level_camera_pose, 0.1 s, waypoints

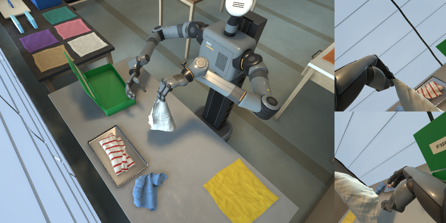R -138 902 816, 60 26 -75, -78 0 -62, 51, tips 17 13 124, 27 80 124, 6 80 125, -16 80 121. L -10 722 638, -48 82 -30, 70 57 44, 0, tips 14 -41 124, 24 -48 124, 6 -49 125, -13 -48 120. Base. Camera 1106, 2 80 60, 100 -3 0
R466725454560526425422500438051t500500500i500500500m500500500r500500500 L497681409452582470570557544000t500500500i500500500m500500500r500500500 B500500500

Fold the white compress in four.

R466725454560526425422500437051r500500501 L498680410446582483578557525000t509462478i498523488m500513493r500499500
